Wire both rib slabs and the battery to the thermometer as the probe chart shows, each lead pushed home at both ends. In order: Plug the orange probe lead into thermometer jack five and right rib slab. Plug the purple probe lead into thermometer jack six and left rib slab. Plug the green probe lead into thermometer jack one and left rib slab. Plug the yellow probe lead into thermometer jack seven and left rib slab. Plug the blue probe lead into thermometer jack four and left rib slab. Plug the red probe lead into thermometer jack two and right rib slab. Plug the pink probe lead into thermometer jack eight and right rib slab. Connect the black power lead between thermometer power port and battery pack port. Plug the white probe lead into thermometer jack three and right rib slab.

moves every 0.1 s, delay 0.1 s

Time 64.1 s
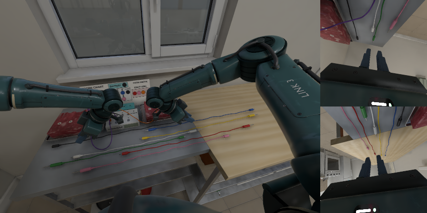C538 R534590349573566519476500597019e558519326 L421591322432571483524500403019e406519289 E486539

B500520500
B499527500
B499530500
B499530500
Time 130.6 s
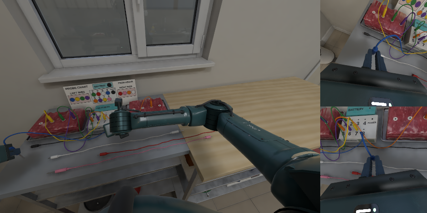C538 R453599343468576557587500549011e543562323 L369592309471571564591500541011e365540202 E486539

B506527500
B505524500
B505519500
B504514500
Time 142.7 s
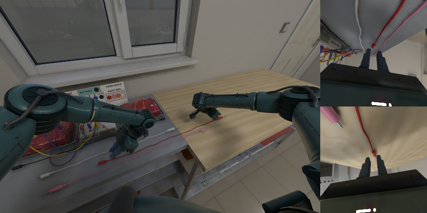C538 R582614379564571529459500591019e595545315 L445615318430565470539500408019e433535300 E486539

R523509510 L478510490500503499500
R521510509500501500500 L480511491500503500500
R515511507500501500495 L486511494500502500495
R508511504 L492510496
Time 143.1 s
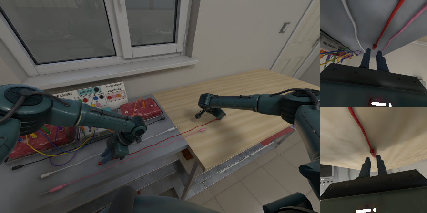C538 R590619383565571528460500592019e596547314 L437620315429566473535500406015e427536299 E486539

R504509502 L496509499
R501507501 L499507500
R500506500 L500506500
R500504500 L500504500
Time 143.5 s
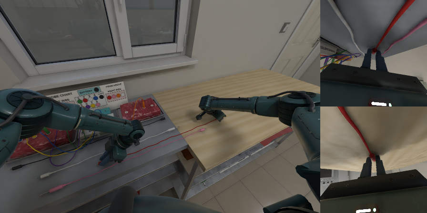C538 R591622383565571528460500592014e596549314 L436623315429566473536500407014e426538299 E486539

R500504500 L500503500e504498501
Re498498502 Le503498502
hold
hold
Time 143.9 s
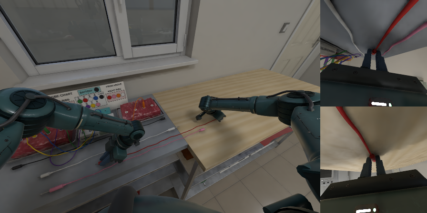C538 R591622384565570529460499592014e595548315 L436623315429565473535500406014e428537299 E486539

hold
R500502500 L500501500
R500501500499499500486 L500500500500500499486
hold
L500500500500500500500
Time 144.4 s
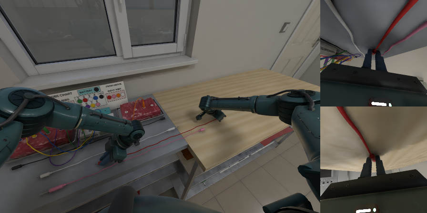C538 R591621383565570529460500591011e595547315 L436622315430566473535500406011e427537299 E486539

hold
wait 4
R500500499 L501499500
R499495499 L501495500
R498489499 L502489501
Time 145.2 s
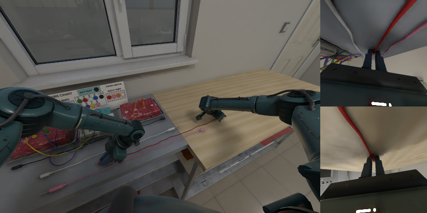C538 R591621383565571529459500591011e596547314 L436622314429566473535500406011e427536299 E486539

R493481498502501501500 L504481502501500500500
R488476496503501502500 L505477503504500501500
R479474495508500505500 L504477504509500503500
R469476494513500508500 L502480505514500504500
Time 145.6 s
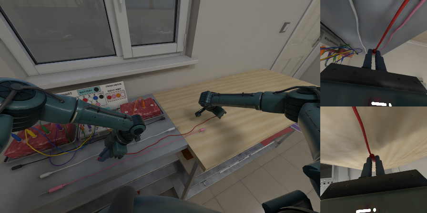C538 R585611382562571533460493591012e599543313 L438613316428566478535507407011e426530298 E486539

R461481493518501512500 L499485506520499505500
R454486493521502515500 L495490506525499506500e503482498
R451488492522503517500 L493493506527498506500e503484498
R449488491521503519500 L492494506528498505500e503487498
